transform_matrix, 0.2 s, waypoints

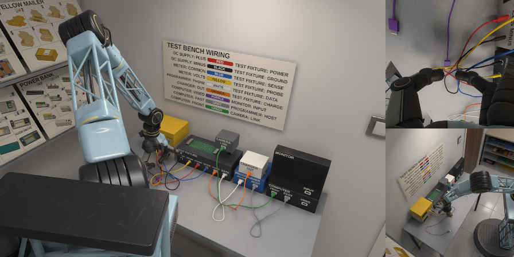R 693 90 88, 5 -4 -100, 79 -61 6, 22, tips 0 -24 157, 30 125 157, 0 22 160, -30 125 157. Base. Camera -403 -237 975, 85 12 -52, 15 -99 2
matrix: 0.612 0.789 0.049 0.693 0.791 -0.611 -0.036 0.090 0.002 0.061 -0.998 0.088; gripper: 0.022; thumb: 0.000 -0.024 0.157; index: 0.030 0.125 0.157; middle: 0.000 0.022 0.160; ring: -0.030 0.125 0.157
base: 0.000 0.000 0.000

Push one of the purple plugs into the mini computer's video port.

matrix: 0.613 0.789 0.053 0.693 0.790 -0.612 -0.035 0.091 0.005 0.064 -0.998 0.070; thumb: 0.000 -0.024 0.158; index: 0.030 0.125 0.156; ring: -0.030 0.124 0.157
